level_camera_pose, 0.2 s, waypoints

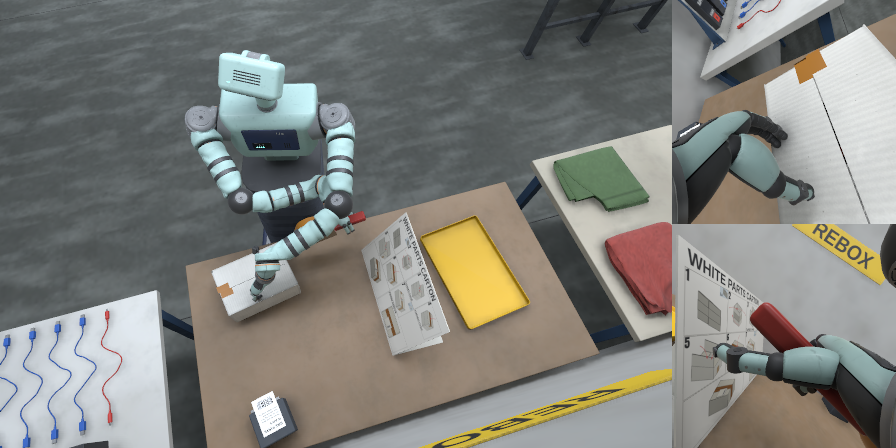R 32 1290 577, 40 82 -41, 23 -52 -82, 7, tips 78 10 81, 17 31 59, 5 30 55. L -281 1344 399, 14 96 25, 61 -29 74, 60, tips 12 -3 105, 18 -77 105, 4 -75 105. Base. Camera 1480, -2 90 43, 100 2 0
R508823394540582459523448418007t500500500i500500500m500500500 L430836350514596525561471574060t500500500i500500500m500500500 B500500500

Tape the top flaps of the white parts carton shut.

R512821396549579464517451414008t499501501i500500498m499503492 L430838350515595527560469574065i500498500m500492502
